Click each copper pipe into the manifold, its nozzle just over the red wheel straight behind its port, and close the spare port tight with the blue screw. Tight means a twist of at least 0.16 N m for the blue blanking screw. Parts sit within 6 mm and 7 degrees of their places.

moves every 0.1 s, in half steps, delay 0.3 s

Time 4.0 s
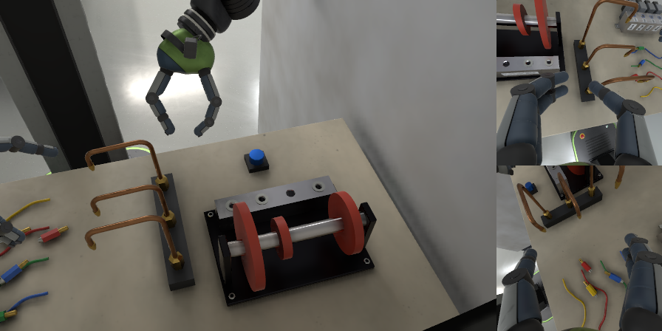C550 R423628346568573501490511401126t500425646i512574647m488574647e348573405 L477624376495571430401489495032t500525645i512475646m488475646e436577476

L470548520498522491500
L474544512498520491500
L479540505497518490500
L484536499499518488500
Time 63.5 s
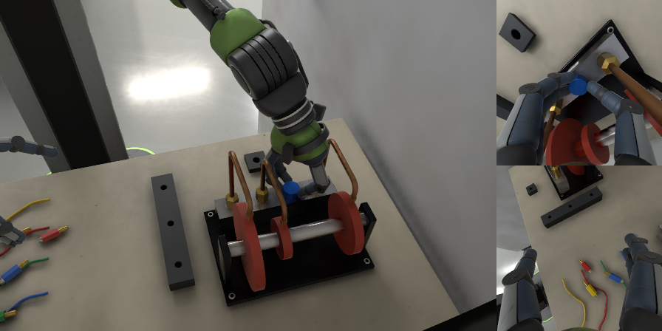C550 R423628346568573501490511401126t500425646i512574647m488574647e348573406 L523646362500600500583500444019t500519643i512485646m488482646e460569442

hold
L498500501500504500500
hold
hold
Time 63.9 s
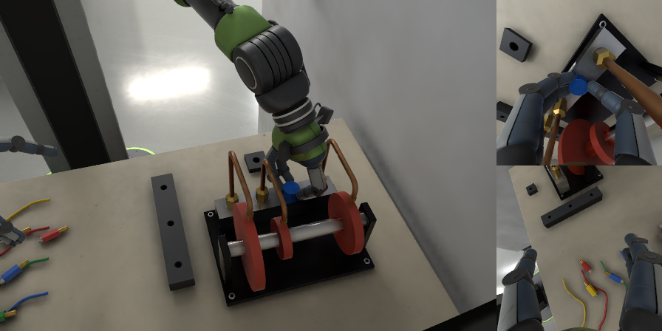C550 R423628346568573501490511401126t500425646i512574647m488574647e348573406 L523646362500600500572500431019t500519643i512485646m488482646e461569443

hold
L498498501t500489496i500510497m500510497
Lt500501500i500501500m500501500
Lt500501500i500499500m500499500
L498498501500498500500t500502500i500497500m500497500
L498498501500474500500t500503500i500496500m500496500
L498498501500452500500t500500501i500502500m500503500
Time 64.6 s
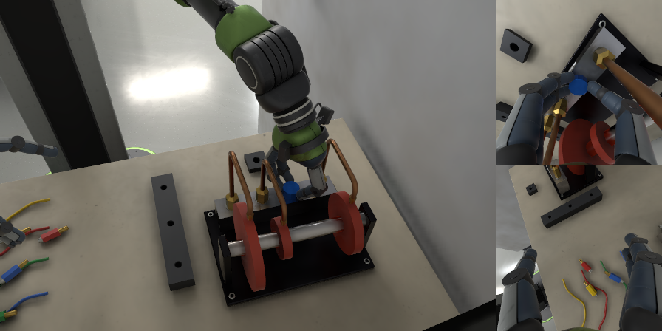C550 R423628346568573501490511401126t500425646i512574647m488574647e348573406 L523646362500600500571500430021t500521644i512484646m488481646e461569443

L498498501499454498500t500489497i500511497m500511497
L498500501499470498500t500481494i500517494m500517495
Lt500480492i500518493m500518493
Lt500479491i500518493m500519493
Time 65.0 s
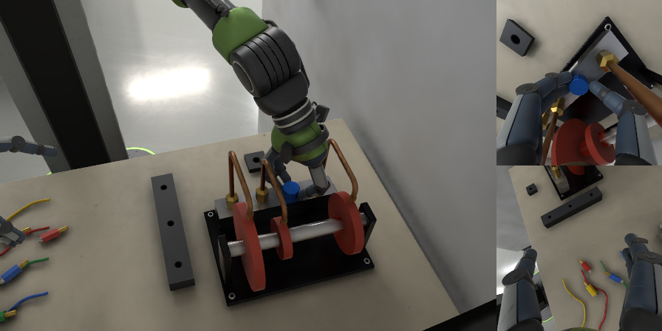C550 R423628346568573501490511401126t500425646i512574647m488574647e348573406 L522646362499600500579501438026t500523644i512481646m488478646e461569442

Lt500478490i500519492m500520492
Li500518492
hold
L498498501500502500500
L500498500500514500500
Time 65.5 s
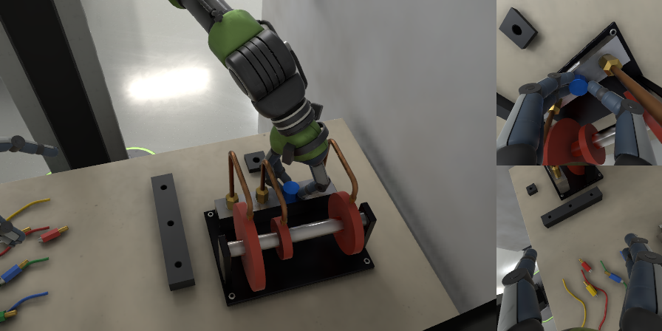C550 R423628346568573501490511401126t500425646i512574647m488574647e348573406 L523646363500600500586500449019t500520643i512485646m488481646e460569441

L500498500500526500500
L500498500499536498500
L497498500499538498500
L497498500499530498500
hold
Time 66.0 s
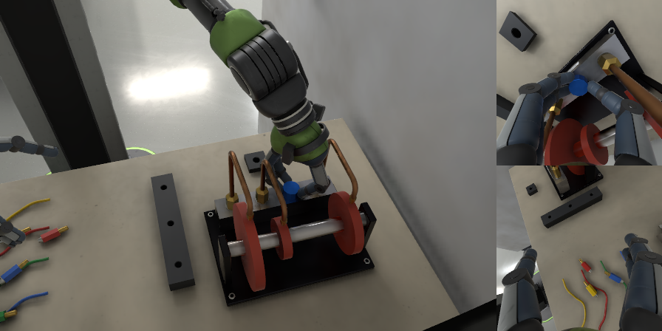C550 R423628346568573501490511401126t500425646i512574647m488574647e348573406 L523646362499600500583501444019t500519643i512485646m488482646e461569442

hold
hold
hold
L498496501t500484494i500514495m500515495
